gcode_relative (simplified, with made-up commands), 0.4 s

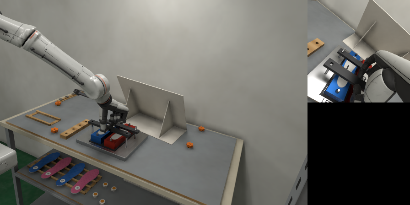R 489 -357 97, -2 -2 -100, 100 -1 -2, 8, tips 26 46 154, 28 87 157, 9 64 89, -15 61 79, -31 60 72. Base. Camera -339 -911 683, 85 36 -39, 43 -90 11

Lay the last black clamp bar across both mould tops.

G91 G1 X0.1 Y0.1 Z-4.9 A0.0 B0.0 C0.0 S0.0
